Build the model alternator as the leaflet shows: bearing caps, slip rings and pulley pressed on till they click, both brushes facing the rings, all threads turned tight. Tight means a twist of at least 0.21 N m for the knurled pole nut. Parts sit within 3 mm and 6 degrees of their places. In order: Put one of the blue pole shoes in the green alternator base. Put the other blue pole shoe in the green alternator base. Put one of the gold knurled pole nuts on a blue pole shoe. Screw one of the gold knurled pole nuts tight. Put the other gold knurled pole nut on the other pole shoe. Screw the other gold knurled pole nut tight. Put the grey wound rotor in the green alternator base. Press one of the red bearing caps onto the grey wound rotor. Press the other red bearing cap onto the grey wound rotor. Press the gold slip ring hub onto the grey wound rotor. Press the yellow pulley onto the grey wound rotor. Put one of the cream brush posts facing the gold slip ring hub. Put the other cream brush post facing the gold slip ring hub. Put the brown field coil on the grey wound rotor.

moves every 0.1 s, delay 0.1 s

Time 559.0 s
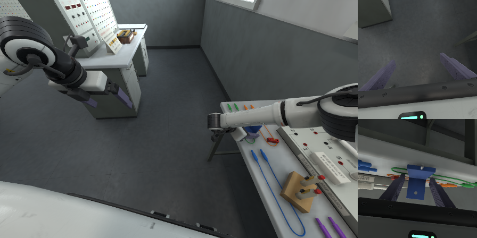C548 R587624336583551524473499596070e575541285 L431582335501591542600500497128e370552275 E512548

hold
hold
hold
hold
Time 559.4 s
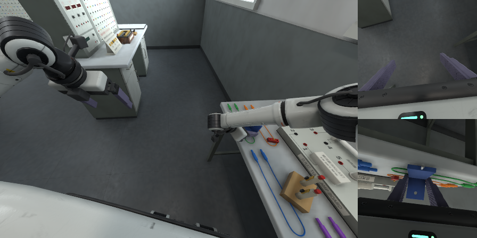C548 R588624336583550523473500596050e575541285 L431582335501591542600500497128e370552275 E512548

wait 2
L503500500
L508501500500500499500e501499503
L516501501499500497500e504498508
L523500501499501496500e510498514
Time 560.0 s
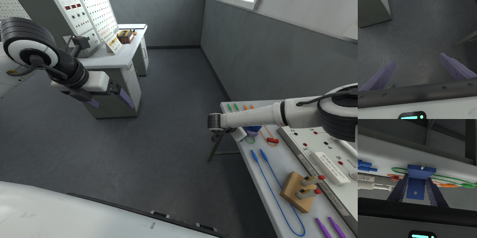C548 R588625336583550523473500596050e575541285 L434582335502591542600499497128e371552275 E512548

L530499500498501496500e512498519
L534498499498501496500e515494522
L536497498e517491524
L536496497499501499500e519487525
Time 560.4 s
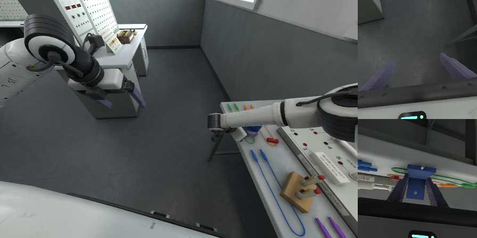C548 R588625336583550523473500596050e575541285 L447582334508592539600493496128e376551283 E512548

L534494497e520483524
L530494497500501501500e519480521
L525494496501500502500e519478518
Re500500500 L519494497502499503500e517477514
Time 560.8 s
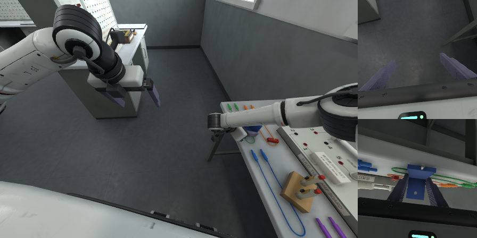C548 R588624336583550523473500596050e575541285 L461579333507592539600495495128e385543294 E512548

L514495498502499503500e513478510
L509497499501499503500e510482507
L505498500e507489504
L503498500500500501500e503494502
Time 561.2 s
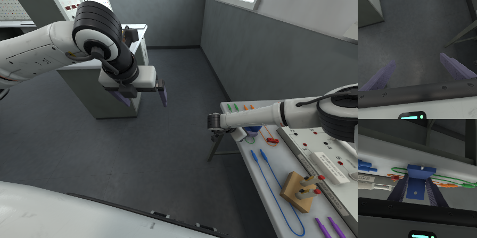C548 R588625336583550523473500596050e575541285 L466577332502591542600500497128e392534299 E512548

hold
hold
hold
R500488501
R500474501500501501500
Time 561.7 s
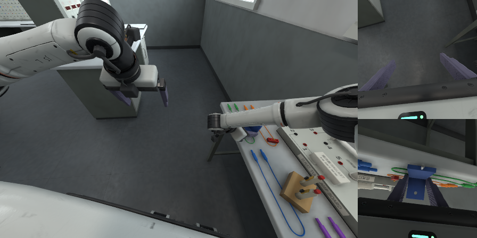C548 R588625336583550523473500596050e575541285 L467577332502591542600500496128e393533300 E512548

R501457500500504502500
R500448497500506504500
R500444497499509506500
R501445496499511508500
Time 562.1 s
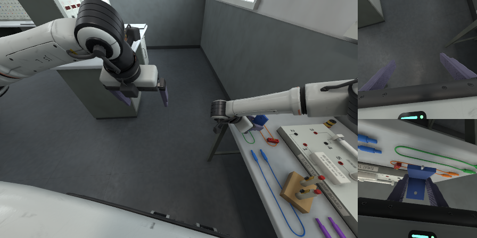C549 R587609336582554520477499597050e579530283 L467577332502591541600500496128e393533300 E512548

R506450494500514510500
R512458492501517512500
R516471491501519514500
R518483491502520515500
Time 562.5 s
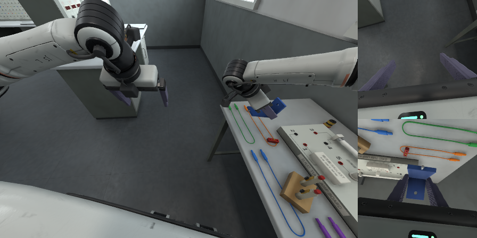C548 R590588333574567503498497600050e586518278 L467577332502591542600500496128e393533300 E512548

R520491491504520515500
R521494492505519514500
R522494492507518514500
R521492493510518513500
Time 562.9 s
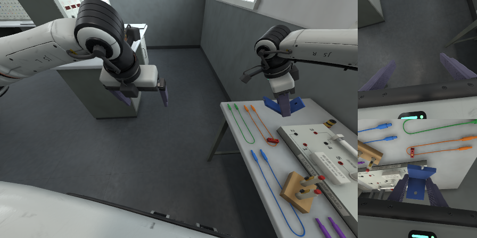C549 R597584330558581488525496597050e595517272 L467577332502591542600500496128e393533300 E512548

R521490494513517512500
R521488496515516510500
R520486497517515509500
R519484498518514509500
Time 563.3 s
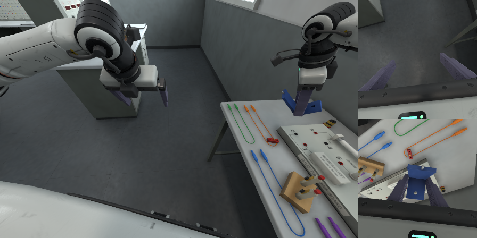C549 R608580327536593491554487583050e607516262 L467577332502591541600500496128e392533300 E512548

R519483498519514508500
R519481499519514507500
R519479498518515507500
R520477498518516507500
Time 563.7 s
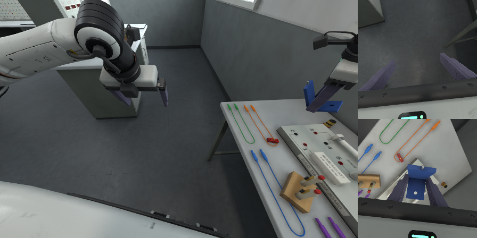C549 R616573326525596512572474564050e619517246 L467577332502591541600500496128e392533300 E512548

R521476498517517508500
R521475497515517509500
R521473496514518510500
R522471496513518510500e506500479
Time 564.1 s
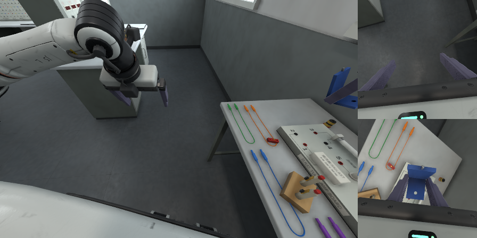C548 R624565326519594529587470539050e625519233 L467577332502591541600500496128e392533300 E512548

R522470496511519511500e503497484
R522469496510519511500
R522469495509519512500
R521470495509518512500
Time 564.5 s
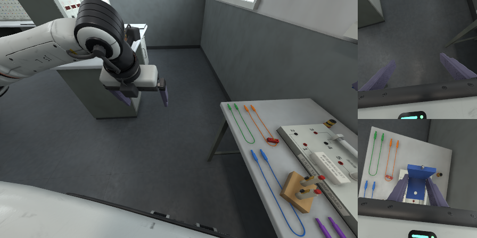C549 R635551324513590542598483504050e627519226 L467577332502591541600500496128e393533300 E512548

R517475496507515510500
R513481497505511507500
R506489499503506503500
R502496499
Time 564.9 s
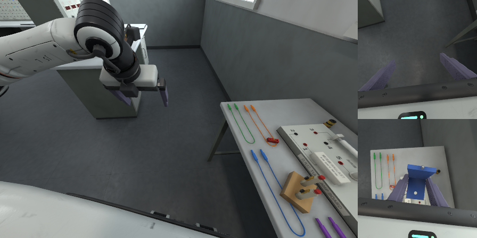C549 R643540322510587549598500481050e627518224 L467577332502591542600500496128e393533300 E512548

hold
R500498500500500500500
R499498500
hold
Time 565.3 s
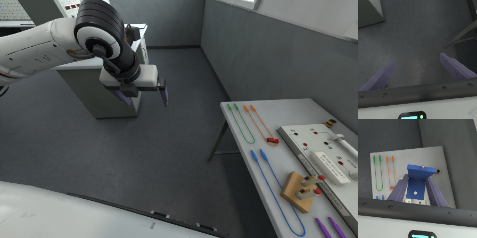C549 R644540322510586549598500479050e627518224 L467577332501591542600500496128e393533300 E512548

B496500501
B490500503
B482500506
B475500509
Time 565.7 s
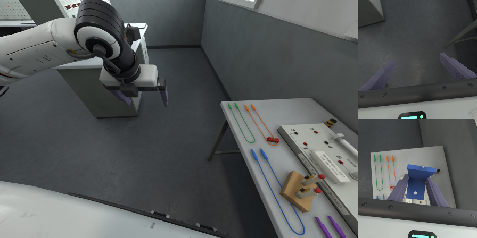C549 R644540322510587549598500479050e627518224 L467577332501591541600500496128e392533299 E512548

B468500511
B462499512
B456499514
R500498498501500500500 B450499517
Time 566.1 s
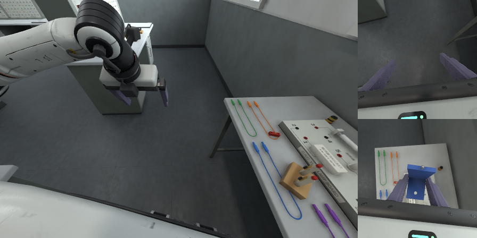C549 R644540322510587549598500479050e627518224 L467577332502591541600500496128e393533299 E512548

B445499519
B441499520
R499498500 B437499521
B433499522
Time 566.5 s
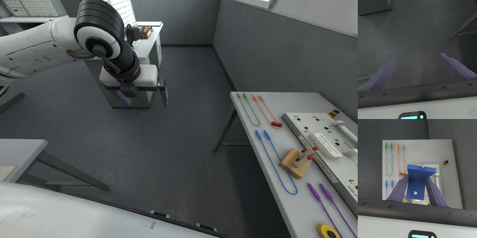C549 R644540322510586549598501479050e627518224 L467577332502591541600500496128e393533300 E512548

L499500499 B431499523
B430498523
B429498524
B428498524
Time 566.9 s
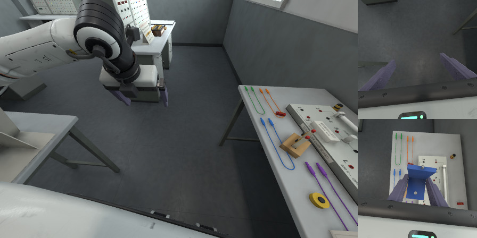C549 R644540322510586549598500479050e627518224 L467577332502591542600500496128e393533300 E512548

B429499524
B430499523
B432499522
B435499522
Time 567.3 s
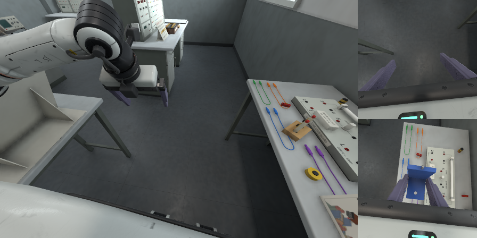C548 R644540322510586549598500479050e627518224 L467577332502591542600500496128e393533300 E512548

B439499521
B443499519
B447499517
R500498499 B452499516
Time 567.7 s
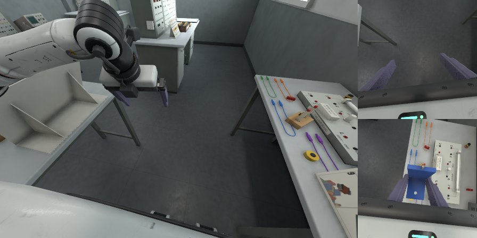C548 R644540322510586549598500479050e627518224 L467577332502591542600500496128e393533300 E512548

R500498499 B458499514
L500500501 B465499512
B472500510
B479500507
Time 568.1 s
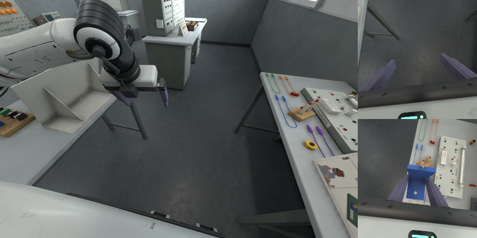C548 R644540322510586550598501479050e627518224 L467577332502591542600500496128e393533300 E512548

B485500505
B492500502
B498500499
B500500494
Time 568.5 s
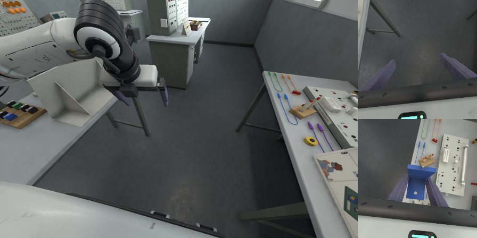C548 R644540322510586550598501479050e627518224 L467577332502591542600500496128e393533300 E512548

B498500487
B496500480
B495500474
R501498499 L501500500 B495500468
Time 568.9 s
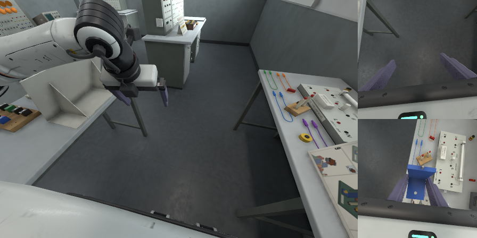C549 R644540322510586549598500479050e627518224 L467577332502591541600500496128e393533300 E512548

B494500462
R500499498 B493501456
B492501451
B491500446
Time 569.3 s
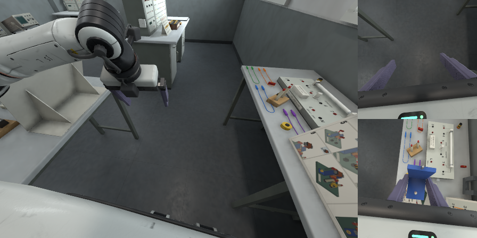C549 R644540322510586549598501479050e627518224 L467577332501591541600500496128e393533300 E512548

R500498500 B490500441
B489501436
B489501432
R499497499 L500500499 B489501428
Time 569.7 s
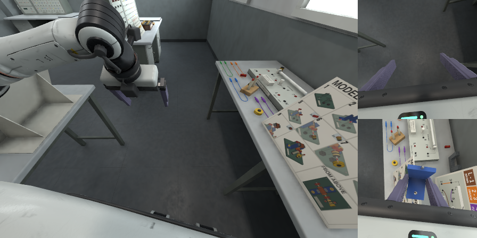C549 R644540322510586549598501479050e627518224 L467577332501591541600500496128e393533300 E512548

R500498499 L501500500 B488501425
R500498499500501500500 B487501422
B487501420
R499498499 B487501418
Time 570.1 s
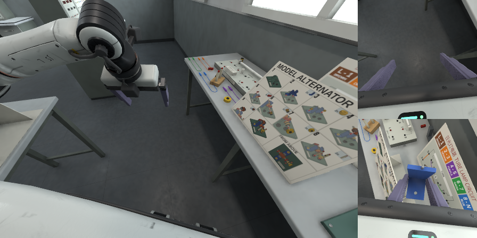C549 R644540322510586549598501478050e627518224 L467577332501591541600500496128e393533300 E512548

B487501417
B487501416
B487501416
B486501416
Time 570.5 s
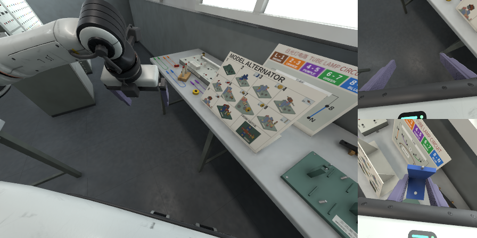C549 R644540322510586549598501478050e627518224 L467577332501591541600500496128e393533300 E512548

B486501416
B487501417
B487501419
B487501421
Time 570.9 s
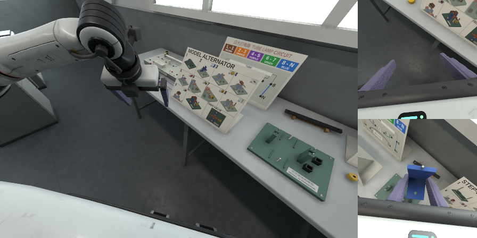C548 R644540322510586549598501478050e627518224 L467577332501591541600500496128e393533300 E512548

B488501424
B489501427
B489500431
B489500435
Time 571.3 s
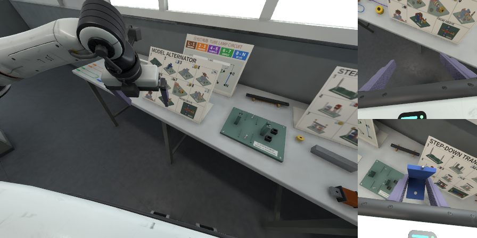C548 R644540322510586549598501478050e627518224 L467577332501591541600500496128e393533300 E512548

B490500439
R499498500 B491501443
L499500500 B492501448
B493500454
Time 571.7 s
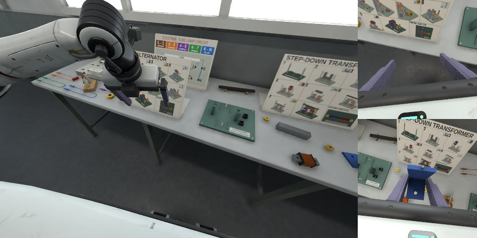C548 R644540322510586549598501478050e627518224 L467577332501591541600500496128e393533300 E512548

R499498500 B493500460
L499500500 B494500466
B495500472
B497500478
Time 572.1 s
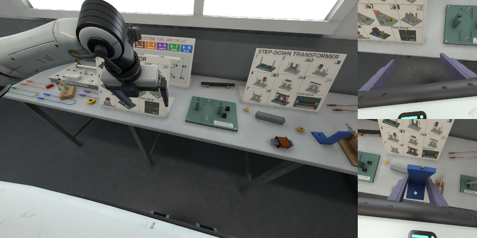C548 R644540322510586549598501478050e627518224 L467577332501591541600500496128e393533300 E512548

R499499501 B498500484
R498499501500499500500 L499500500 B499500491
hold
R499498500
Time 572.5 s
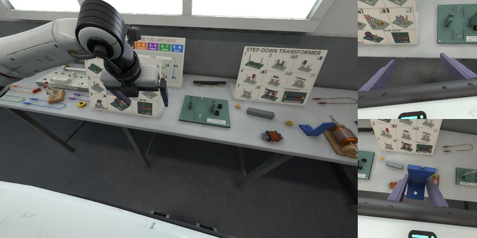C548 R644540322510586549598501479050e627518224 L467577332501591542600500496128e393533300 E512548

R500498500
hold
hold
hold
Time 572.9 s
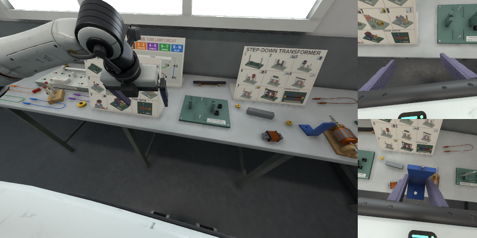C549 R644540322510586549598501479050e627518224 L467577332501591542600500496128e393533300 E512548

R489504503 L496500500
R476511508 L493501500
R464517513 L490502500
R457521516 L488502501
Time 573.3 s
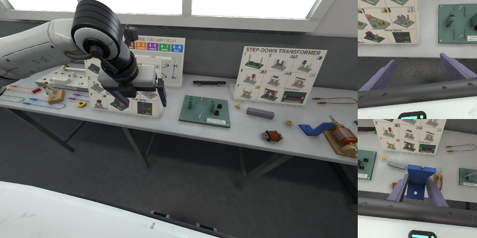C548 R637544325510586549598500479050e627519224 L465577332501591542600500496128e391533299 E512548

R453524517 L485501501
R452524517500499500500 L483502501
R452523517e495497516 L480502501
R452524517500500500500e493495519 L479502502
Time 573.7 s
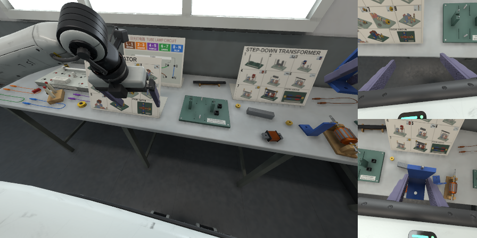C549 R617555332510587549598500479050e627520229 L458578333502591541600500496128e386534295 E512548

R452524517e491496523 L478502501
R452524516e489497526 L478503501
R452523517 L478503501
R452523517 L478503501
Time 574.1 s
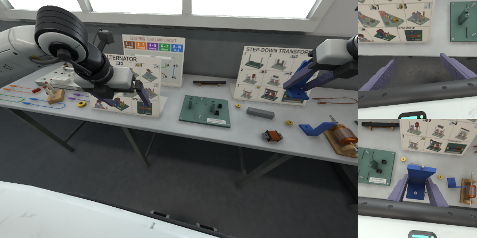C549 R596566340511587549598500479050e623518239 L449579333502591542600500496128e378536287 E512548

R452523517500499499500 L478503502
R452522517 L478502502
R450520518 L480502501
R449517518e471498534 L482502501
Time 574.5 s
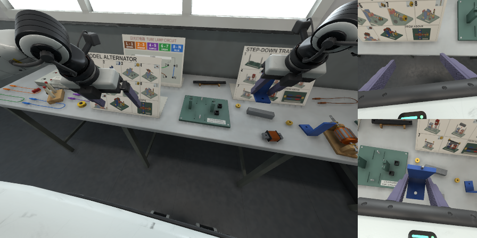C549 R575576348511587548598499479050e615518254 L439580334502591541600500496128e372537279 E512548

R448513518e467496533 L484502501
R448509519501500500500 L487501500
R448506519 L489501500
R447504519 L492501500
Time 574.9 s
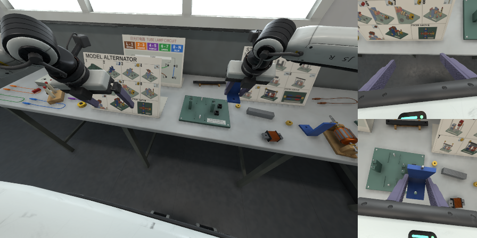C549 R552583356511587548598499479050e600518269 L433581334502591541600500496128e368537272 E512548

R447506519 L496501500
R451513517
R463528513
R477541508 L500499500
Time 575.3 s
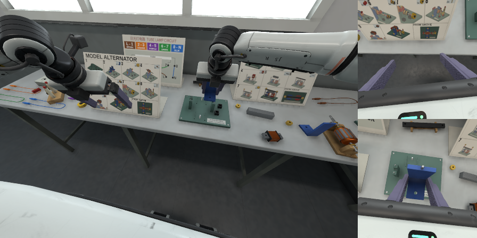C549 R530588364511587548598499479050e580521281 L431582335502591541600500496128e367537270 E512548

R491546504
R499543501
R502533500e497514503
R501522500
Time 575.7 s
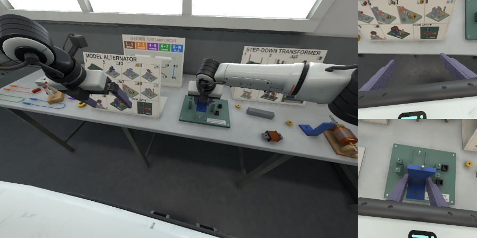C549 R526608365511587549598499479050e574531285 L431581335502591541600500496128e367537270 E512548

R500510499
R501503498500500499500
hold
hold
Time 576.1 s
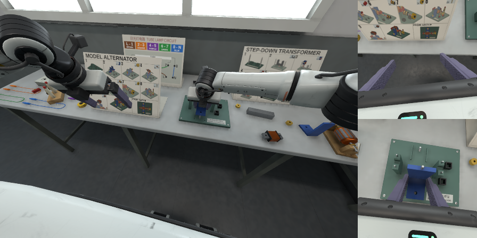C549 R526612365512587549598498479050e573534285 L431581335502591541600500496128e367537270 E512548

R500498500
hold
hold
R500498500
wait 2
R499498500
hold
R500499499
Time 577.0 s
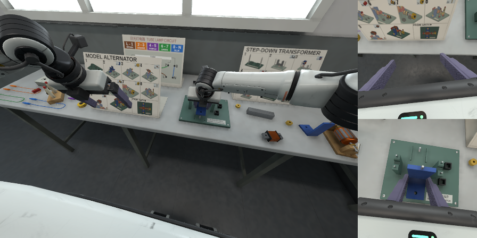C549 R526612366512587549598498479050e573534285 L431581335502591541600500496128e367537270 E512548

R500501499
R500502499
R499503500501499501500
R499503499
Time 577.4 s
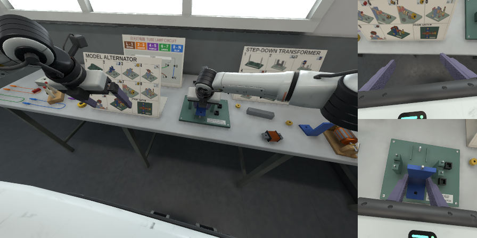C549 R526613365512587549598498479050e573534285 L431581335502591541600500496128e367537270 E512548

R499502499
R499502499
R499502500
R500503500
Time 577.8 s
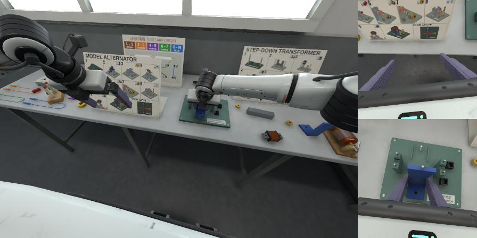C549 R526614365511586549598499480050e573535285 L431581335502591541600500496128e367537270 E512548

R500503500
R500503499
R500503499
R500504500
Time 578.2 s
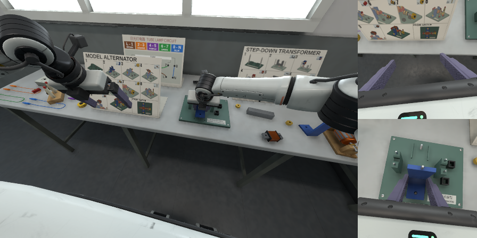C548 R526616365511586549598499480050e573536285 L431581335502591541600500496128e367537270 E512548

R500503500
R500503500
R500504500
R500504500
